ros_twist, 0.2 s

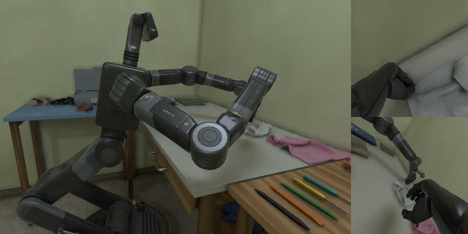R 544 -149 955, 16 34 -93, 38 85 37, 32, tips 15 23 125, 21 70 125, 4 71 125, -12 71 122, -28 73 109. L 749 158 817, -4 -2 -100, -92 -39 4, 0, tips 15 -40 124, 20 -48 125, 4 -51 126, -13 -47 122, -28 -49 110. Base. Camera 105 -900 1139, 17 95 -26, 99 -17 4

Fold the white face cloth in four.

right_twist: {linear: {x: 0.000, y: 0.000, z: 0.000}, angular: {x: 0.00, y: 0.00, z: 0.00}}
right_gripper: {position: 0.032}
right_thumb: {thumb_x: 0.000, thumb_y: 0.000, thumb_z: 0.000}
right_index: {index_x: 0.000, index_y: 0.000, index_z: 0.000}
right_middle: {middle_x: 0.000, middle_y: 0.000, middle_z: 0.000}
right_ring: {ring_x: 0.000, ring_y: 0.000, ring_z: 0.000}
right_little: {little_x: 0.000, little_y: 0.000, little_z: 0.000}
left_twist: {linear: {x: -0.008, y: -0.008, z: 0.000}, angular: {x: 0.00, y: 0.00, z: 0.00}}
left_gripper: {position: 0.000}
left_thumb: {thumb_x: 0.000, thumb_y: 0.000, thumb_z: 0.000}
left_index: {index_x: -0.001, index_y: 0.006, index_z: -0.002}
left_middle: {middle_x: 0.000, middle_y: 0.000, middle_z: 0.000}
left_ring: {ring_x: 0.000, ring_y: 0.000, ring_z: 0.000}
left_little: {little_x: 0.000, little_y: 0.000, little_z: 0.000}
cmd_vel: {linear: {x: 0.000, y: 0.000}, angular: {z: 0.00}}
